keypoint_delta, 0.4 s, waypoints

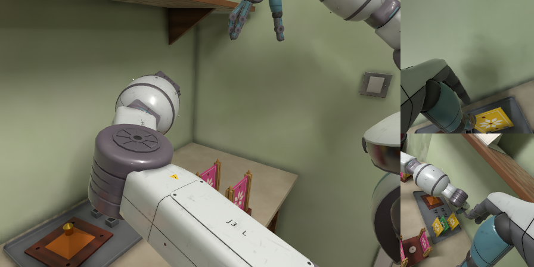R 175 15 875, 0 100 0, -100 0 -4, 119, tips 21 -14 152, 30 130 154, 6 130 155. L -215 397 878, -4 100 1, 92 4 -40, 10, tips 21 -36 153, 23 -80 155, 8 -54 92. Base. Camera 1411, 2 37 93, 100 -4 0

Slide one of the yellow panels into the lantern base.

R499499500t500500500i500500500 L494537504502501499494500503t500500500i500500500m500500500 B500500500
